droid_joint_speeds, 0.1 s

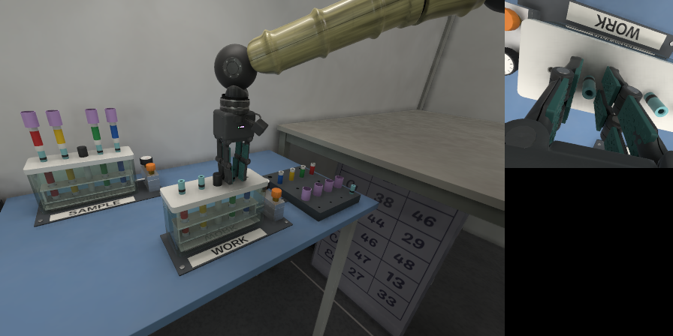R joints 142 19 44 101 -42 -66 49, 704 -34 1011, 0 1 -100, -2 100 1, 26. Torso joints 485. Camera 272 218 1244, 74 -53 -40, -56 -83 6

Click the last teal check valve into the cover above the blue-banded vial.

[0.11, 0.01, 0.03, -0.09, 0.11, -0.17, -0.08, 0.77, 0.000]
